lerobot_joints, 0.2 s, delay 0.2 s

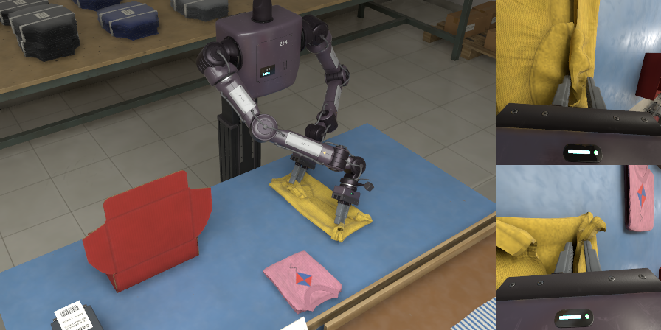R joints 46 -9 -70 40 -19 -87 67, 581 -26 31, 37 -57 -73, 0 -79 61, 18. L joints -5 36 -46 112 -30 -30 94, 319 -25 41, 25 -65 -71, 0 -74 67, 25. Torso joints 820. Base. Camera 1588 -1091 1350, -67 45 -60, 56 83 -1
{"right_j1.pos": 46.1, "right_j2.pos": -9.2, "right_j3.pos": -69.8, "right_j4.pos": 39.8, "right_j5.pos": -18.7, "right_j6.pos": -87.2, "right_j7.pos": 67.5, "right_grip.pos": 16, "left_j1.pos": -4.8, "left_j2.pos": 36.0, "left_j3.pos": -45.6, "left_j4.pos": 112.4, "left_j5.pos": -29.6, "left_j6.pos": -30.0, "left_j7.pos": 94.1, "left_grip.pos": 23, "t1.pos": 820.1, "forward.pos": 0.0, "left.pos": 0.0, "turn_left.pos": 0.0}

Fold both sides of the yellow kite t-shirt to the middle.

{"right_j1.pos": 46.2, "right_j2.pos": -10.1, "right_j3.pos": -68.7, "right_j4.pos": 41.8, "right_j5.pos": -19.1, "right_j6.pos": -90.3, "right_j7.pos": 67.3, "right_grip.pos": 18, "left_j1.pos": -6.0, "left_j2.pos": 39.7, "left_j3.pos": -43.1, "left_j4.pos": 117.1, "left_j5.pos": -32.0, "left_j6.pos": -30.0, "left_j7.pos": 97.4, "left_grip.pos": 23, "t1.pos": 820.2, "forward.pos": 0.0, "left.pos": 0.0, "turn_left.pos": 0.0}
